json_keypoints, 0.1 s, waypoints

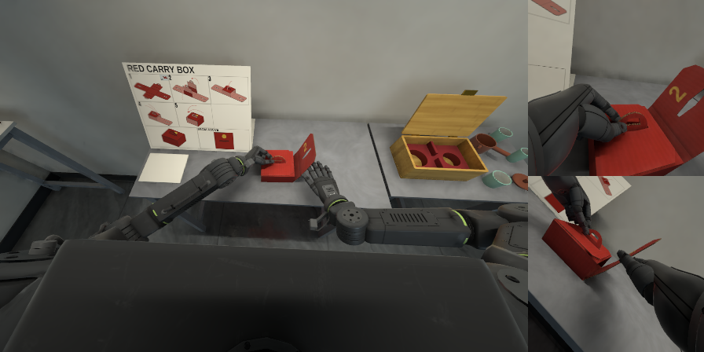R 367 -154 828, 37 8 -93, 90 20 38, 25, tips 47 87 63, 22 120 82, 4 129 86, -15 121 82, -33 103 71. L 465 -8 845, 7 -82 -57, -100 -9 0, 0, tips 14 -35 104, 14 -45 105, 5 -37 53, -8 -36 47, -18 -35 43. Base. Camera 117 2 1377, 47 2 -88, 4 -100 0
{"right": {"points": [323.2, -163.7, 939.1, 347.1, -158.3, 819.5, 387.5, -149.3, 836.4], "thumb": [47.1, 87.1, 62.6], "index": [22.2, 120.0, 82.5], "middle": [3.7, 129.0, 85.7], "ring": [-14.5, 121.4, 81.9], "little": [-33.4, 103.3, 71.4]}, "left": {"points": [455.7, 89.6, 913.9, 454.7, -9.1, 845.0, 474.6, -7.3, 845.0], "thumb": [14.3, -34.8, 103.9], "index": [13.7, -45.1, 105.1], "middle": [5.2, -37.4, 53.3], "ring": [-8.3, -35.8, 47.0], "little": [-18.4, -34.7, 42.9]}, "base": [0.0, 0.0, 0.000]}

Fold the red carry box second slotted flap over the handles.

{"right": {"points": [325.1, -128.5, 949.7, 348.7, -122.8, 830.1, 388.7, -113.4, 846.6], "thumb": [45.6, 87.7, 62.7], "index": [22.3, 121.2, 80.4], "middle": [3.6, 129.2, 85.5], "ring": [-14.8, 120.7, 82.3], "little": [-33.3, 103.3, 71.4]}, "left": {"points": [455.4, 89.9, 914.0, 453.9, -9.2, 845.6, 474.5, -7.3, 845.5], "thumb": [14.9, -49.3, 97.9], "index": [16.8, -30.3, 98.2], "middle": [5.6, -36.9, 53.3], "ring": [-8.3, -36.0, 46.8], "little": [-18.1, -34.7, 42.9]}, "base": [-0.1, 0.0, 0.000]}
